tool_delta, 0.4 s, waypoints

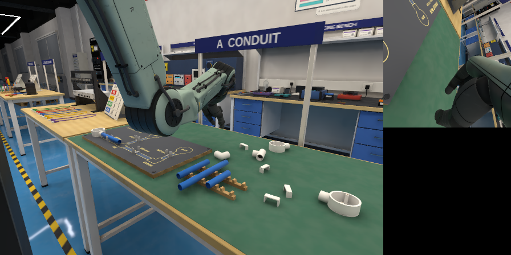R 106 230 883, 37 89 27, -52 -4 85, 23, tips 20 26 148, 20 85 150, 8 52 89, -13 48 80. Camera 337, 0 27 96, 100 1 0

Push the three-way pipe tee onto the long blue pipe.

R434353537475497452501t500500500i500500500m500500500r500500500
